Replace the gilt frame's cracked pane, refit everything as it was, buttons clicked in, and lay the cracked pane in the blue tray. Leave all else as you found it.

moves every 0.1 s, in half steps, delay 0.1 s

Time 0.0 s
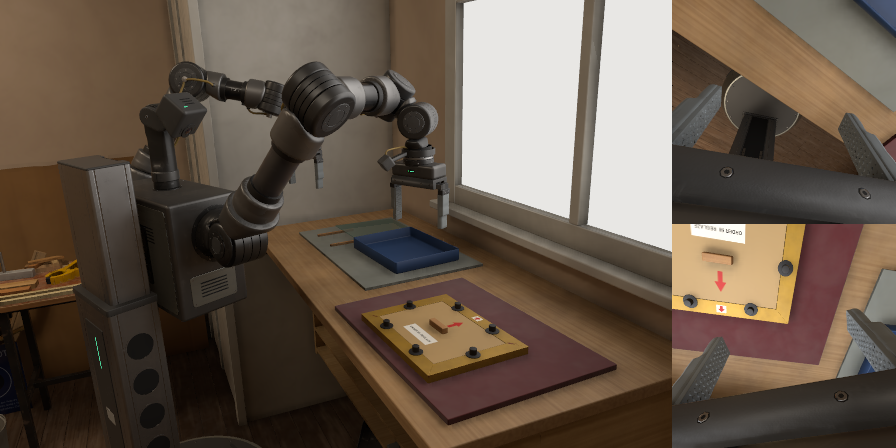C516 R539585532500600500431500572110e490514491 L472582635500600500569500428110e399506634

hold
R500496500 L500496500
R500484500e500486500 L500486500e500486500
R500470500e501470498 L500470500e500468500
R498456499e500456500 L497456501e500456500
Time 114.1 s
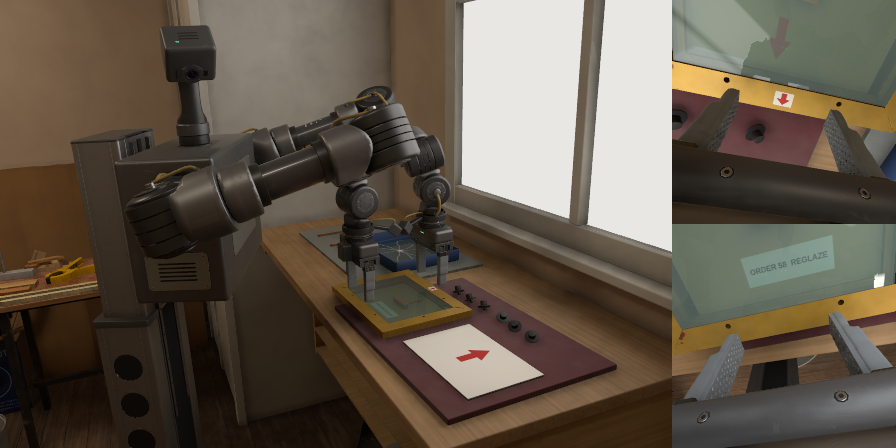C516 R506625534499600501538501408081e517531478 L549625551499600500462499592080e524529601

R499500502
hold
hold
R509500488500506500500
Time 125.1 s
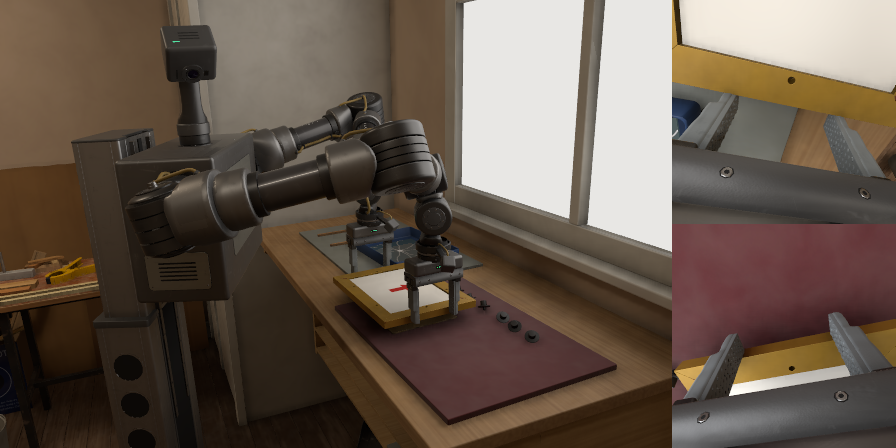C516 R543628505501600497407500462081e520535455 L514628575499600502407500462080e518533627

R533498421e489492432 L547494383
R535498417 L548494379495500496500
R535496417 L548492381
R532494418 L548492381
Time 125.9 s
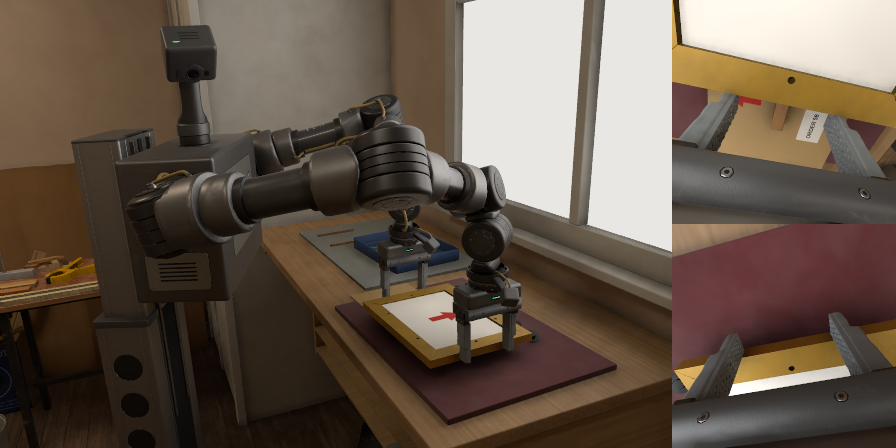C516 R560628463501600498407500462081e515535430 L532628532498600503407499463080e526534588

R530498430 L541496394
R524504447 L535500411
R513514477 L525510439
R502520501 L513518464
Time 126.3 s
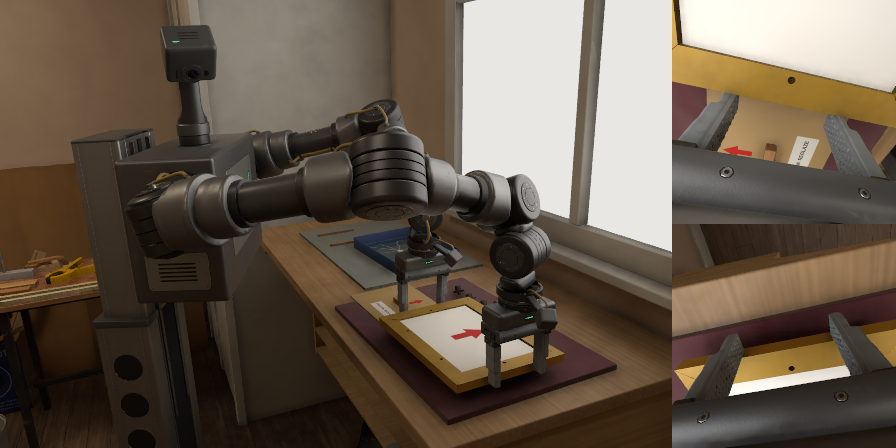C516 R567628446501600498407500463081e513536424 L539629515498600503407499463080e524536570

R496524518 L508522479
R494524521 L506520483
R494522521 L506518483
R495516519 L504512482
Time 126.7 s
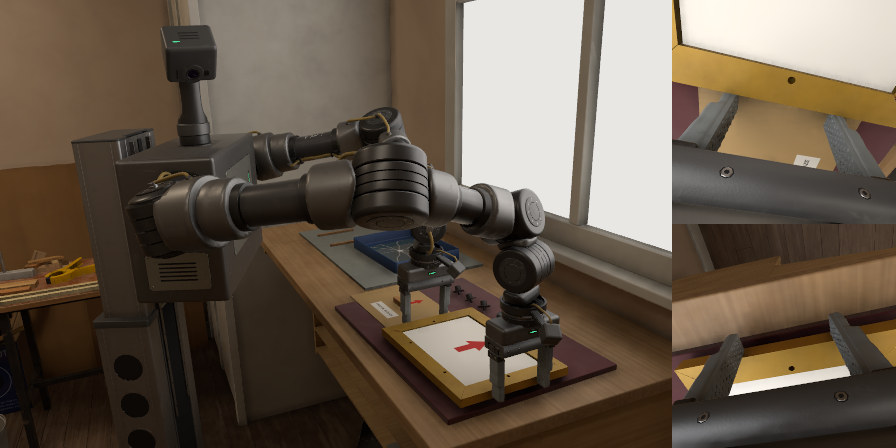C516 R568634445501600497407500463081e514540424 L539634514498600503407499463080e524540566

R492510521e502502505 L504504482
R492502521e501496504
hold
hold
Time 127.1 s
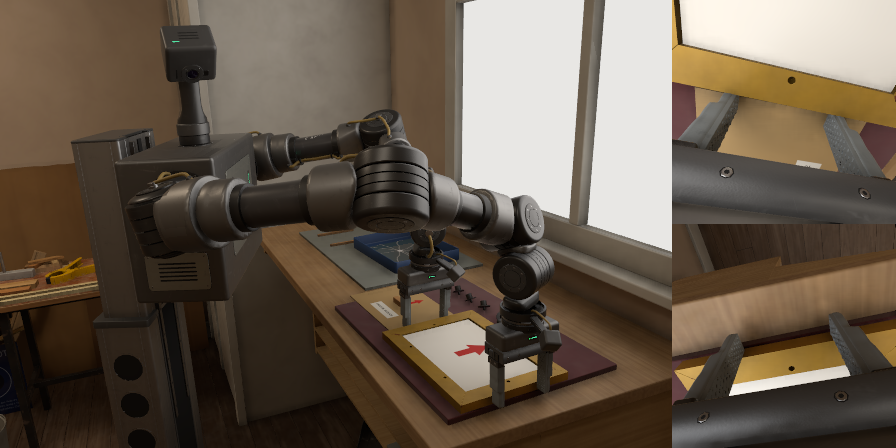C516 R568636445501600497407500463081e514541425 L539635514499600503407500463080e525541566

hold
R496498516 L502500488
R498498512 L500500494
R501498504 L498500499
R503496499 L496496505
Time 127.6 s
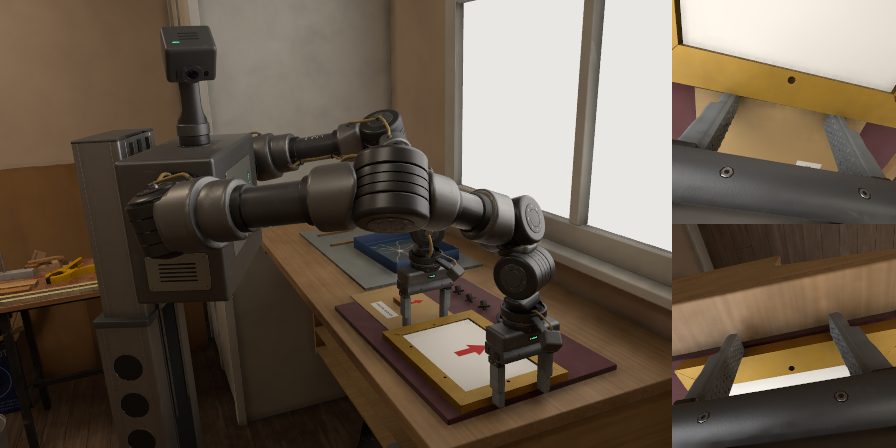C516 R568636445501600498407500463081e514541425 L539635514499600502407500463080e525541567

R501480496e497504490 L495480507
R499462496e493490489 L498462506
R499452497 L497452508496500499500
R497450501 L494450517491500497500e501462549
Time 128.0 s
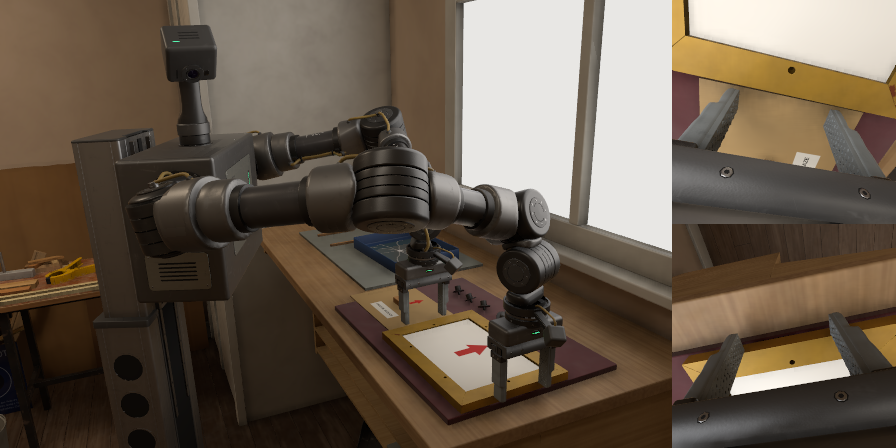C516 R568633444500600500407500462081e514540424 L539633515500600500407500462080e525539570

R497462508 L487466536479500492500e508476595
R496480511 L481486553471500487500e510498629
R496494511 L476498559464500487500e505518649
R497498509 L476500559462500486500e495528654
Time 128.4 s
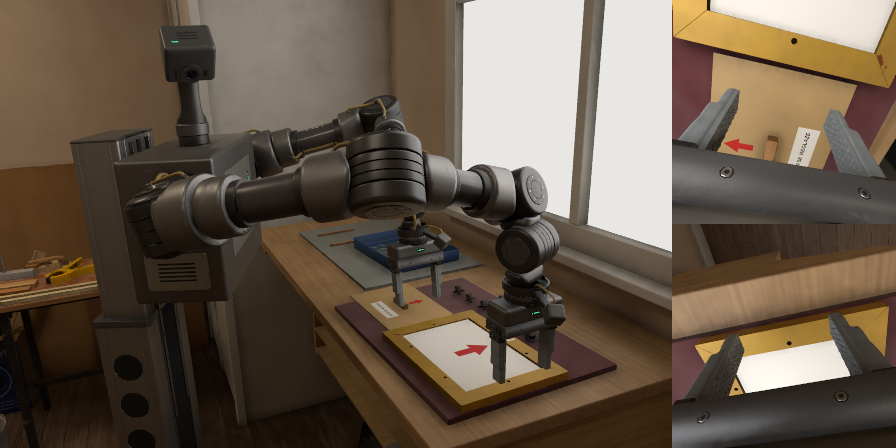C516 R567624445500600500407500462081e513535424 L536625522506599487407501462080e526534587

R495500507 L474500559462500486500
R495500507 L476498555466500488500
L482498543476500491500
L488500527485498494500
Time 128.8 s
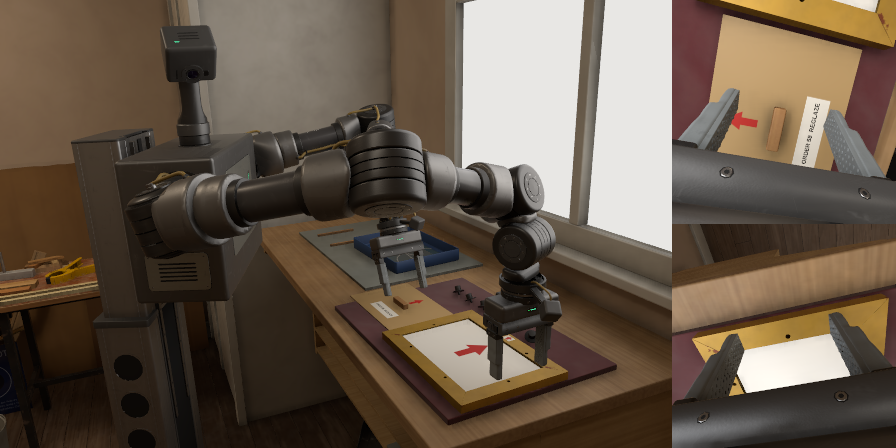C516 R567624447500600500407500462081e513535424 L531624534516591462407500462080e523541618

hold
L497500501498500499500
hold
hold
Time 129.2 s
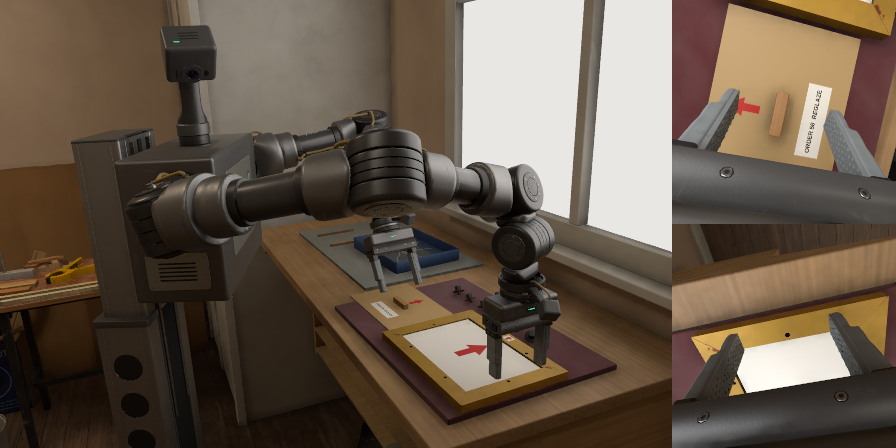C516 R567624447500600500407500462081e513535424 L530624537519588456408500461080e520544626

hold
hold
R500500500500500500460 L501508498500500500460
R500500500500500500460 L501516498500500500460
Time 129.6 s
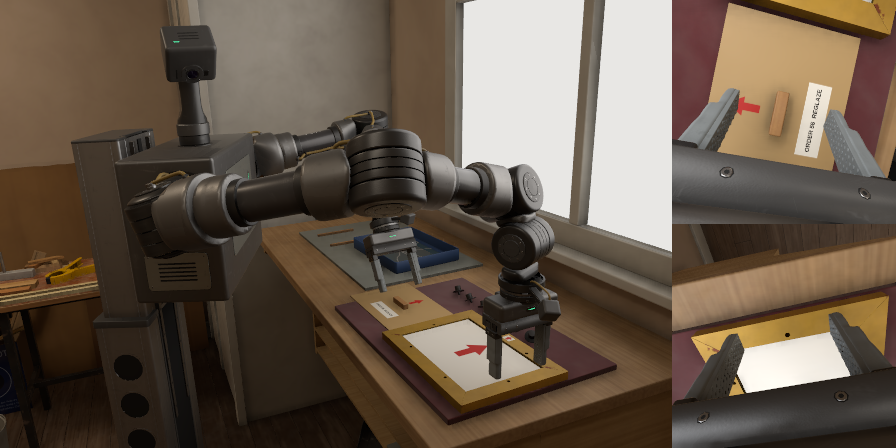C516 R567624447500600500407500462081e513535424 L530624537519588456408500461080e520544626

R500500500500500500460 L500524500500500500460
R500500500500500500460 L499528502500500500467
R500500500500500500469 L500530500
L500530500
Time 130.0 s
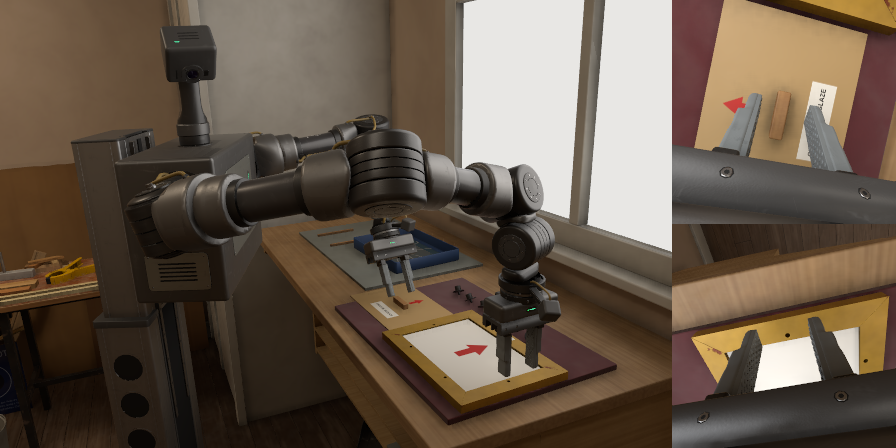C516 R567624447500600500407500462041e513535424 L530629537519588456408500462034e521548626

L500524500
L500518500
L500510500
hold
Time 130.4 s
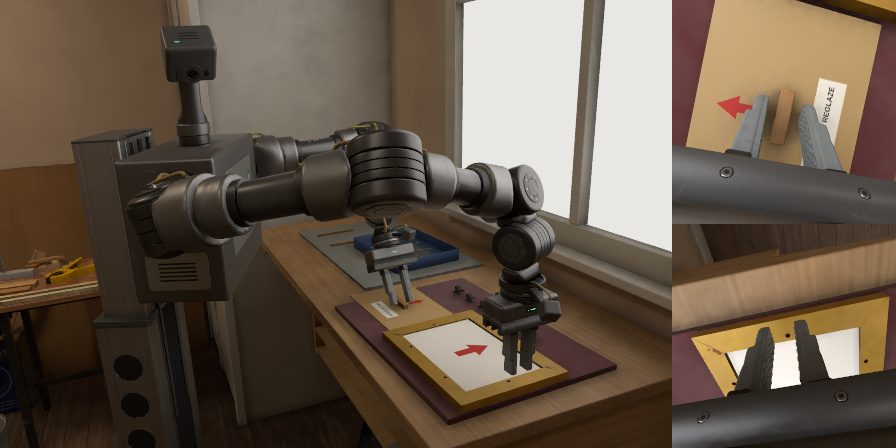C516 R567624447500600500407500462021e513535424 L530634537519588456408500461030e521553626

hold
L500500500500500500470
hold
hold
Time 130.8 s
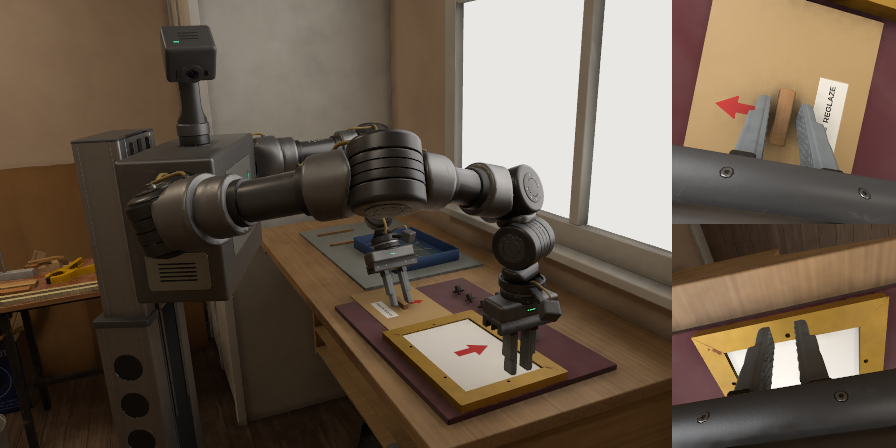C516 R567624447500600500407500462021e513535424 L530635537518588456408500462026e521553626

hold
L500498500
L500488500e501486498
L500476500e499472497
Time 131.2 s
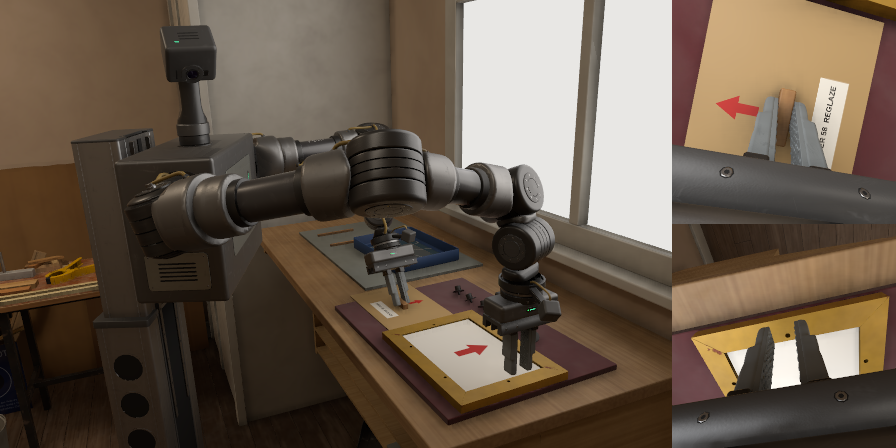C516 R567624447500600500407500462021e513535424 L530634537518588456408500461013e521553626

L498464499
L499460497
L506464485
L512480468
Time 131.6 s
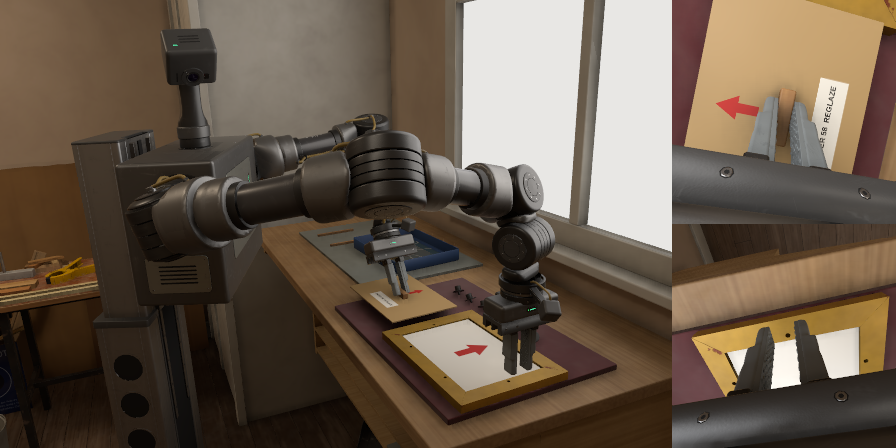C516 R567624447500600500407500462021e513536424 L530628537518588456408500461013e521547626

L525492439500502500500
L537498411
L540500396e527498397
L541498394
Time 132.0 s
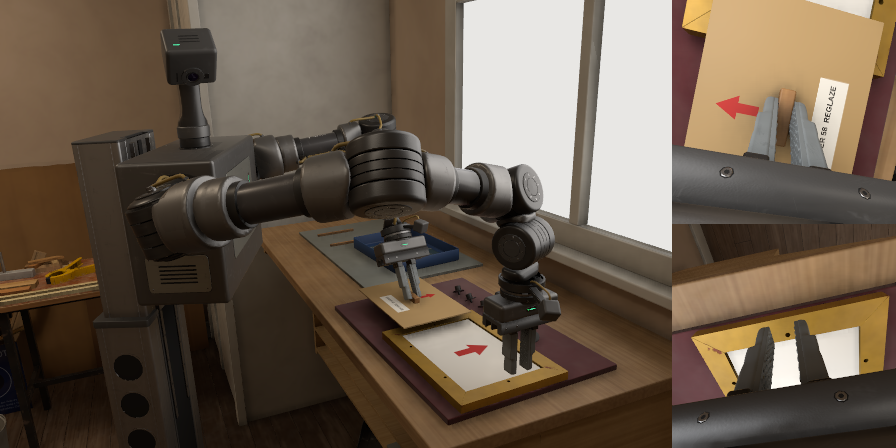C516 R567624447500600499407500462021e513536424 L536626522518588456407500462013e525546614

L543498394
L543500394
L543500394e502508394
L543498394e495502396
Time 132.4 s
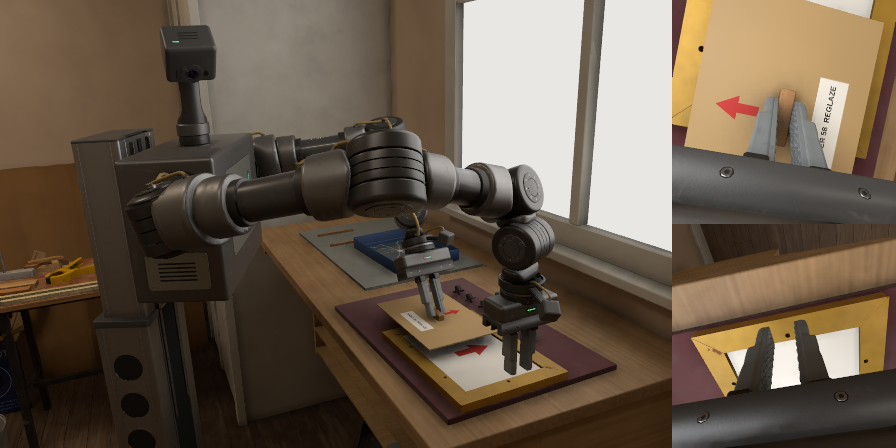C516 R567624447500600500407500462021e513535424 L544626503518588456407500463013e528547592

L542500398e490508394
L536504409e486512405
L525510437e488516429
L514516469e493512468
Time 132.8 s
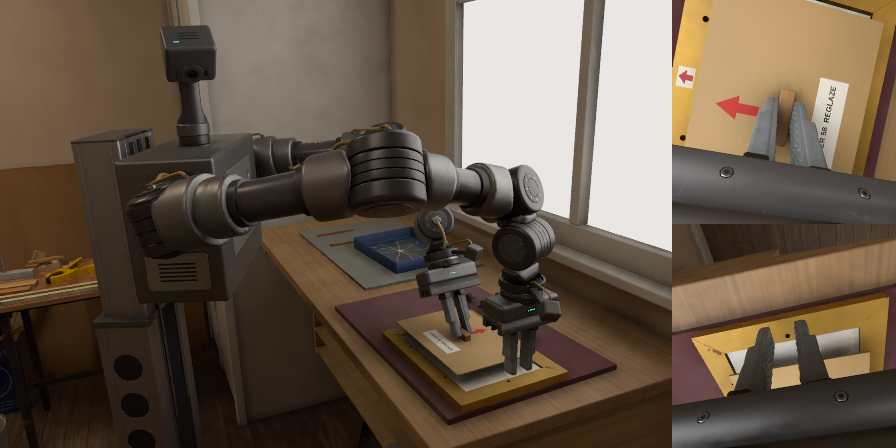C516 R567624447500600500407500462021e513535424 L553626480518588456407500463013e526548570

L505518491
L502514501
hold
L500502500500502500500
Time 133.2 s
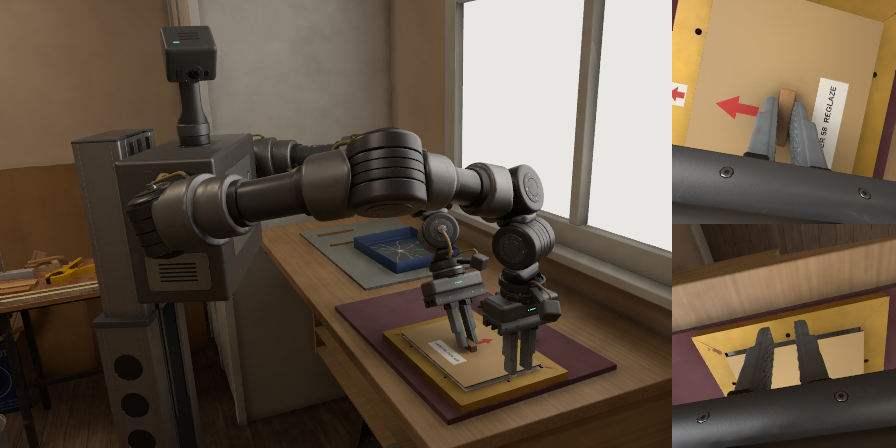C516 R567624447500600500407500462021e513535424 L554630478518588456407500462013e525551566

hold
hold
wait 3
L502498501500498500500
hold
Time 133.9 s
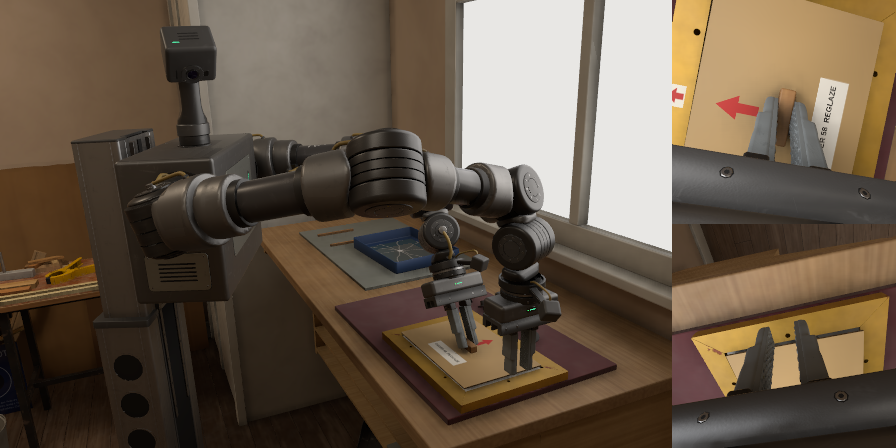C516 R567624447500600500407500462021e513535424 L554630478518588456407500463013e525551566

L502498501
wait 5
L500500500
hold
L500504500
L500508500
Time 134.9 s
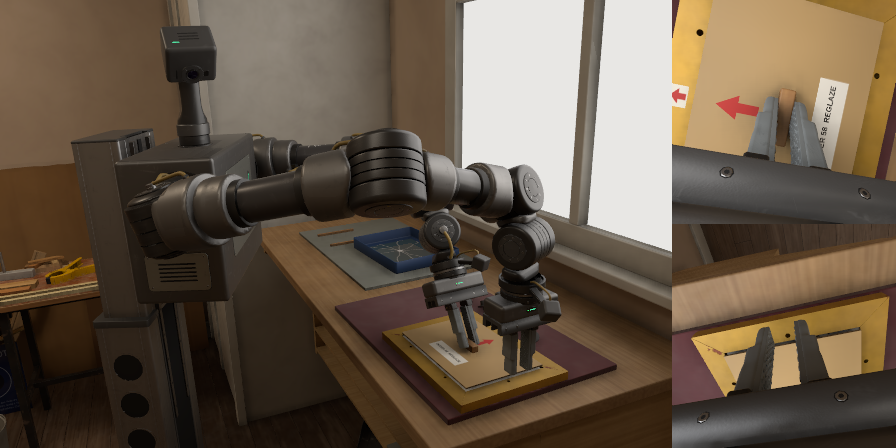C516 R567624447500600500407500462021e513535424 L555630478518588456407500462013e525551565

L500508500
L500506500
hold
hold
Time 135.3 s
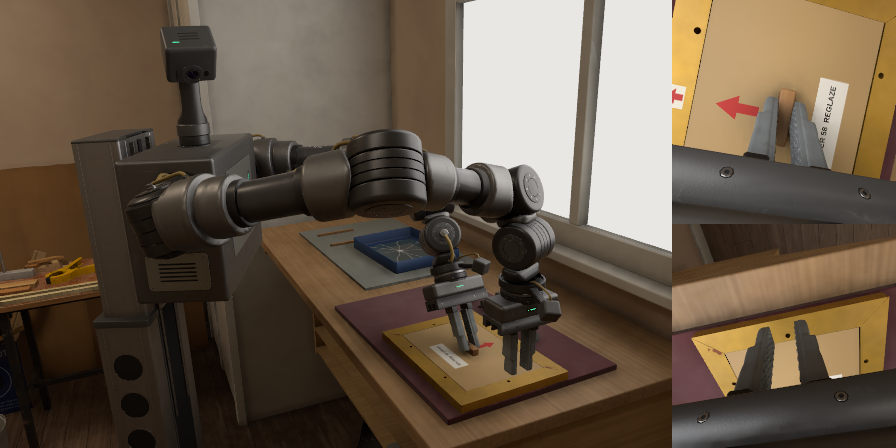C516 R567624447500600500407500462021e513535424 L555631478518588456407500462013e525552565

hold
L493500512
L488500527
L481500553
L472500577
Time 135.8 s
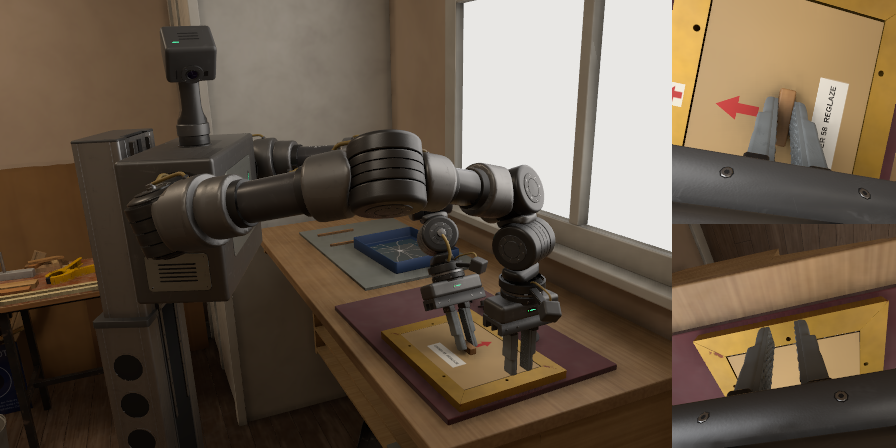C516 R567624447500600500407500462021e513535424 L554632479518588456407500462013e526552568

L465500589500500500500e512488590
L464500587
L472500564500500500500
L483500541
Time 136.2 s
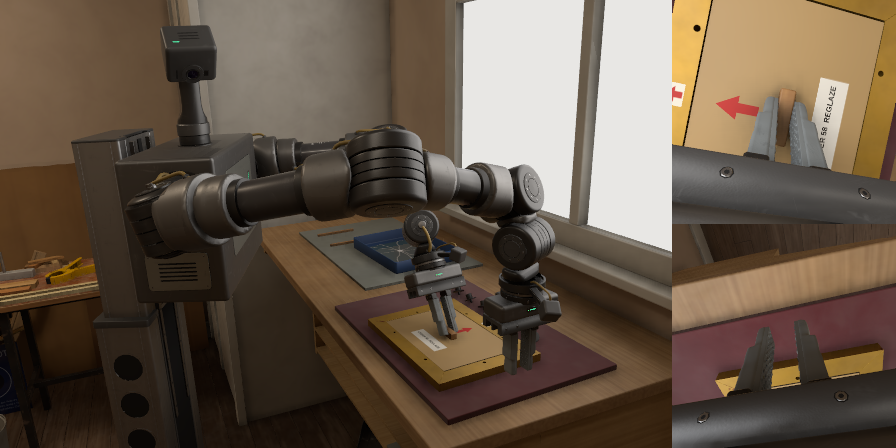C516 R567624447500600500407500462021e513535424 L547631496519588456408500462013e528550585

hold
hold
hold
L500500500500500500510
hold
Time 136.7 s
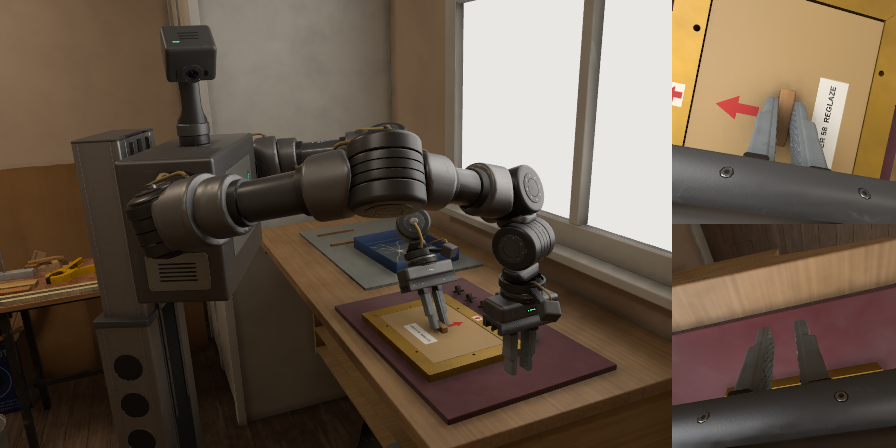C516 R567624447500600500407500462021e513535424 L545632501518588456408500462013e528550590

hold
hold
R502500507503502499500 L499492497
R503500520505504498500 L499480497
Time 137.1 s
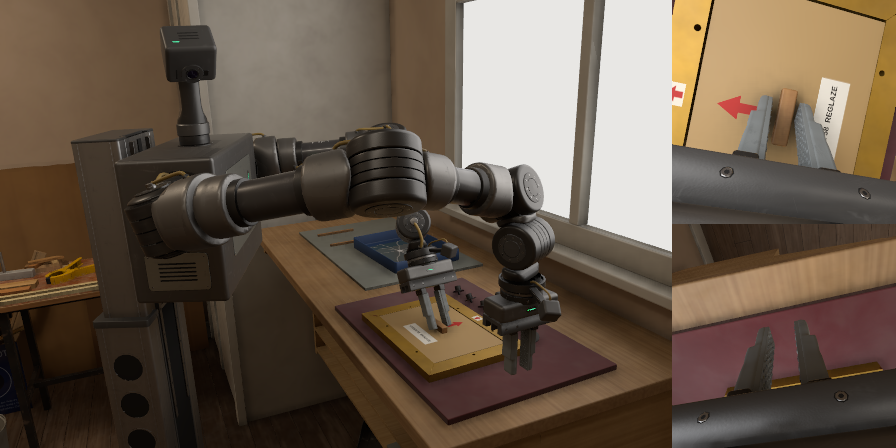C516 R567624447500600500407500462021e513535424 L545632501518588456408500462023e528550590

R507502545513510498500 L500464500
R514502578522518499500 L501452504
R521504599528524500500 L507458522
R524506609530526500500 L518478549498500499500
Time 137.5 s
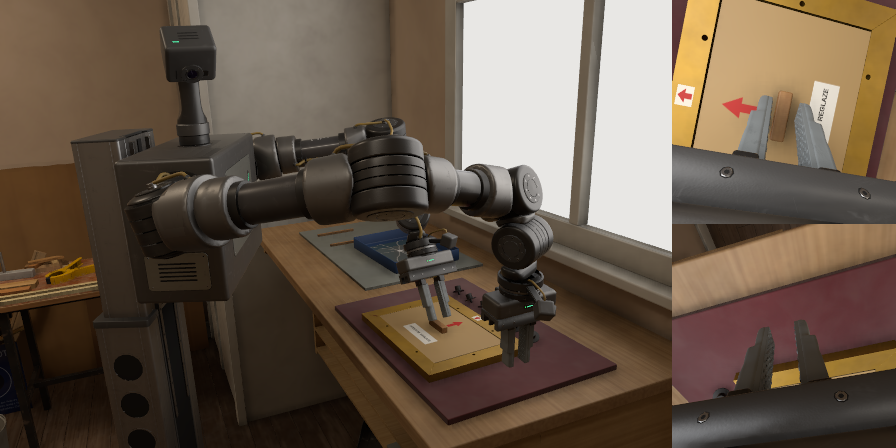C516 R568625456501600509405504469021e514538425 L545625501518588456408500462023e528546591

R522504608530526500500 L527498578496500499500e494500581
R523504611532524501500 L533506597494500498500e488508602
R521502610531524503500 L532508605494500498500e481510610
R522502608532524505500 L533510608494500498500e475516608
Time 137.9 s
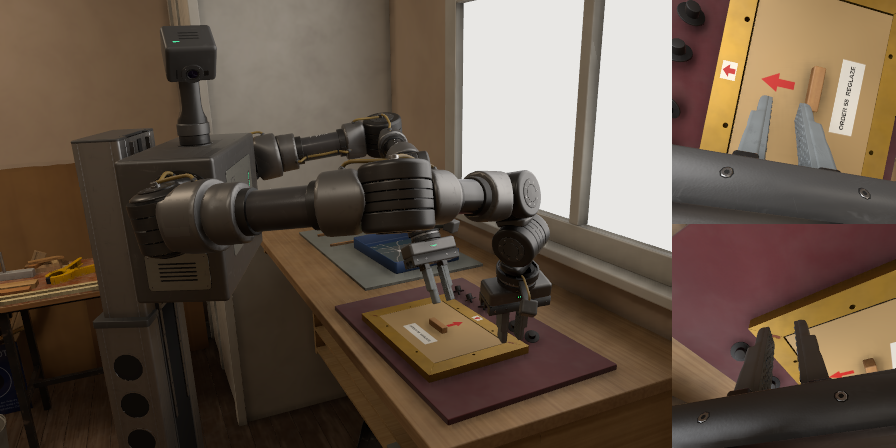C516 R573626479504596529401508489021e517545429 L550623515519587454408500462023e527545606

R522502608532524505500 L534510606494502498500e471512598
R523504604531524507500 L534508604494502498500
R517502587526518505500 L534508604496500499500
R511500557518512504500 L534508604496500499500
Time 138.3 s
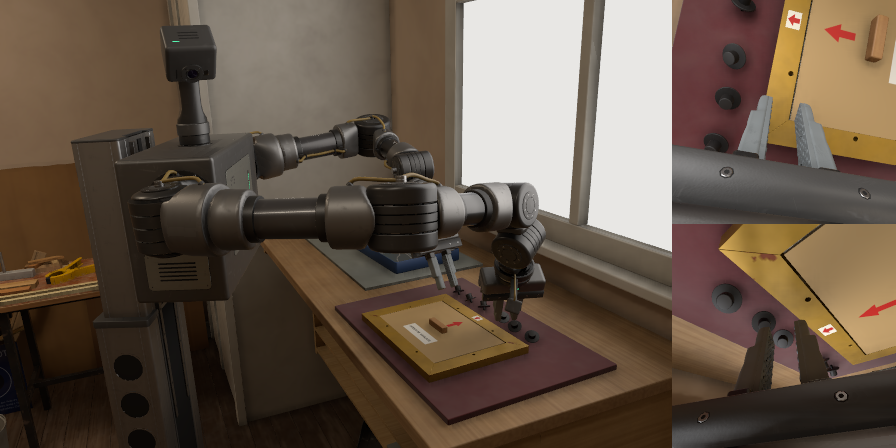C516 R578626501506587549400503507021e520554437 L557625538520584450407500462023e520548627

R507500528510506502500 L530506588496500499500
R502500511 L518504560496500499500
L510504531
hold
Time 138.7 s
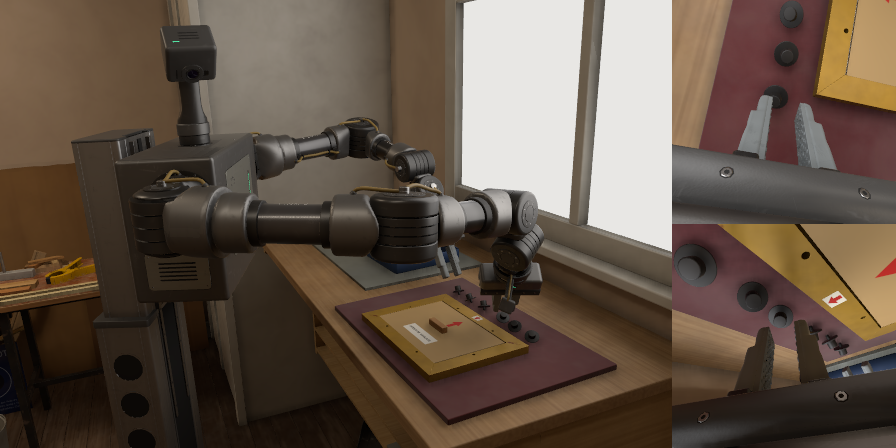C516 R579627510508583556401500513021e520558440 L563626556521583448407500462023e513551641

hold
hold
hold
R501504503 L501504496500502500500
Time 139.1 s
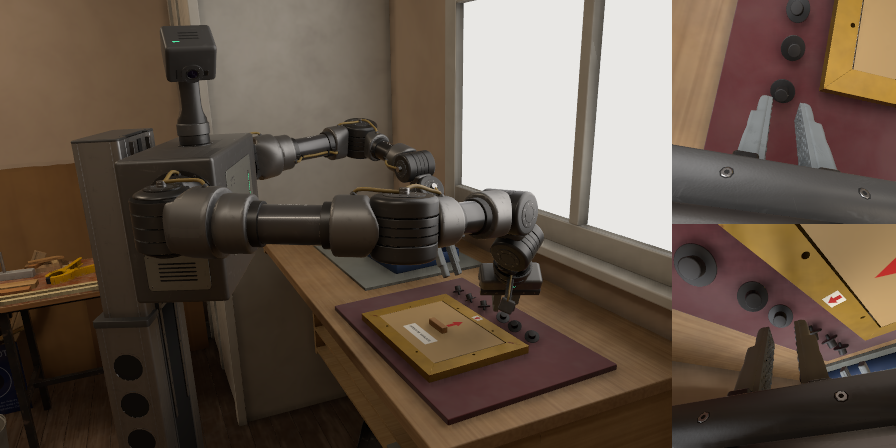C516 R579626510508583556401501513021e520558439 L563626557521583448407500462023e513551642

R502512507500498500500 L503510492500504500500
R504520512500494500500 L507518488500506500500
R505524515500494500500 L508524484500508500500
R506528517500494500500 L508528484500510500500e514510480
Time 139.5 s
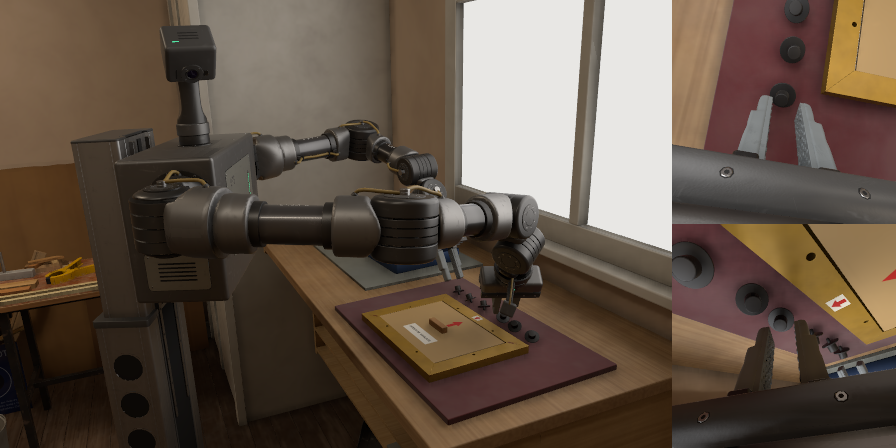C516 R580629511506583556401501511021e521559442 L564629555519583447406500465023e514552640

R505526517500494500500 L507526486500508500500e512510479
R503520514500494500500 L507520488500506500500e512508485
R503514510500496500500 L504514489500506500500
R502508507
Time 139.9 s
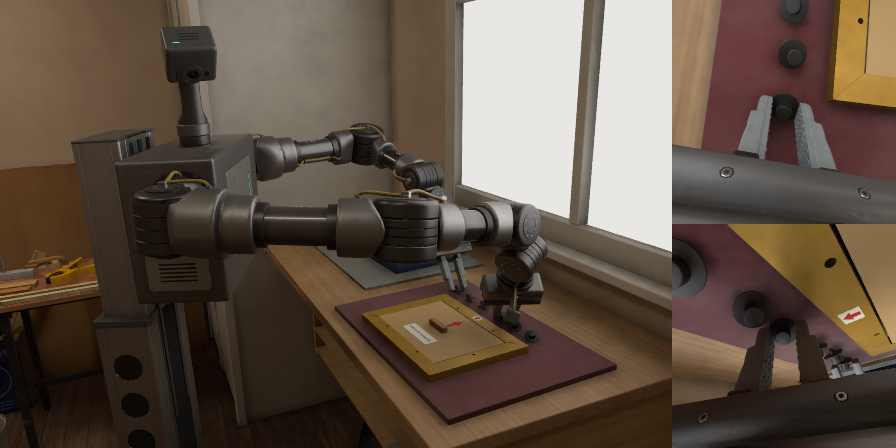C516 R581634515504583556400500506021e522562449 L566634552516583446404500471023e517555636

L499504497
hold
hold
R500502500500498500479 L500504500500500500477
hold
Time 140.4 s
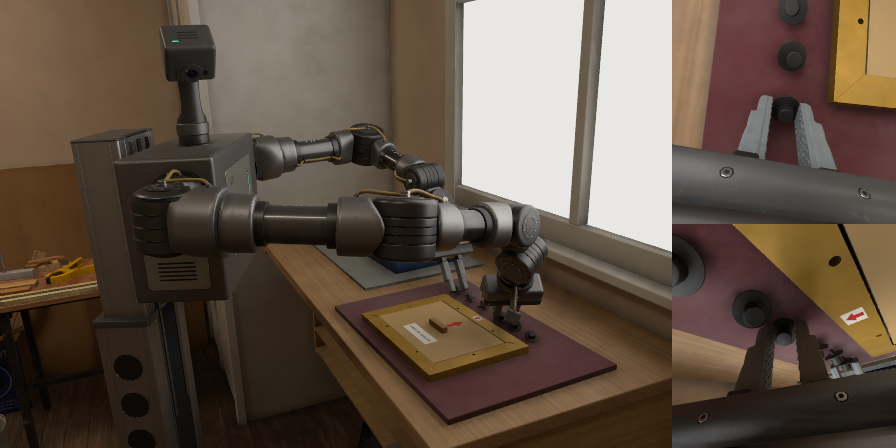C516 R581634515504583556400500506021e522562450 L566634552516583446404500472023e517555635

hold
R499502502 L501502498
hold
hold
R500496500 L501494498
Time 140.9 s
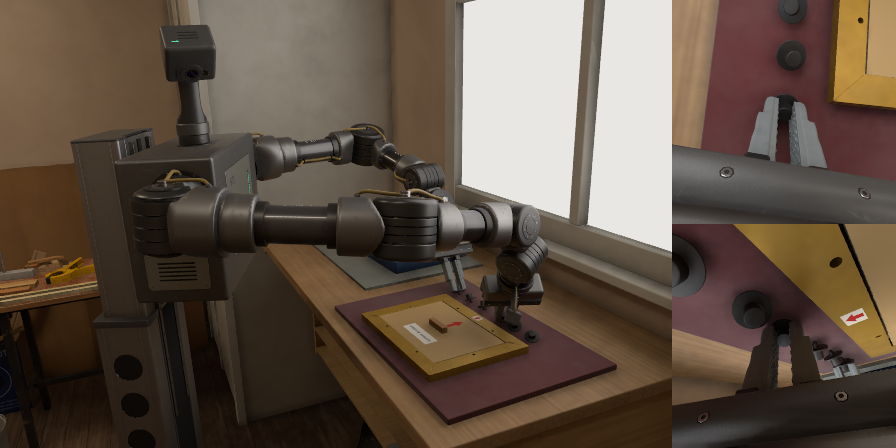C516 R581635515504583556400501505013e522562451 L566634552516583446404500472012e517555635

R500482500 L501482498
R499464497498500499500 L496464494502500501500
R496448494494496498500 L484448486506498502500
R490450486484492496500 L463448467513498505500
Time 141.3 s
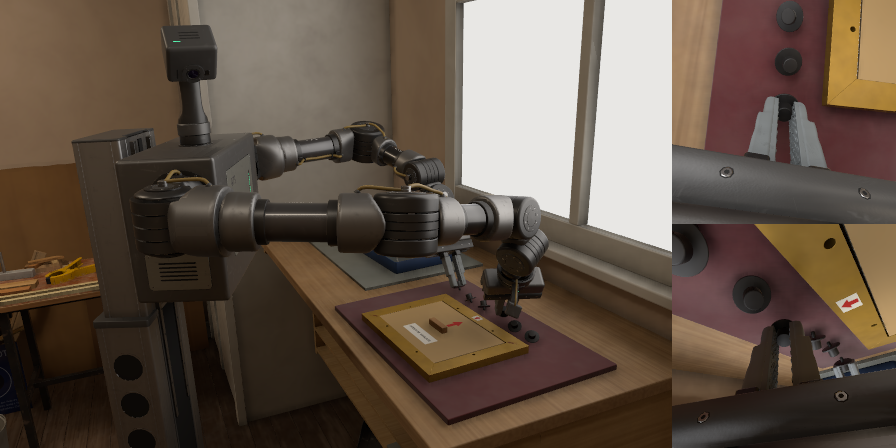C516 R581631515503583556400501505013e522560450 L566631551516583446404500472012e517553635

R484464475475486493500 L439466446521498508500
R480484467469480493500 L424484429526496510500e530450417
R481494463469478493500 L419494424528496510500e532452395
R481496465468478495500 L419498425528496510500e528456383
